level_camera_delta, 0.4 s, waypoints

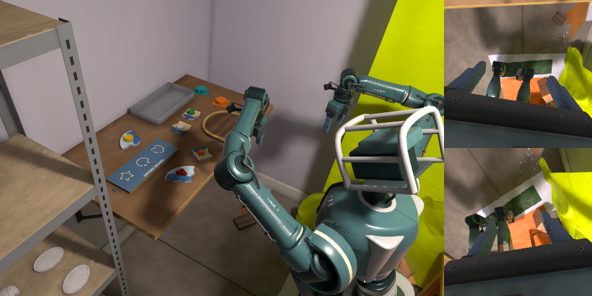R 503 751 1085, 0 100 0, 76 0 65, 80. L 146 744 903, 0 100 0, 72 0 70, 110. Base. Camera 1765, 5 64 77, 100 -7 0

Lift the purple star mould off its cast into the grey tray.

R504509608501554501492 L508500498500500500500
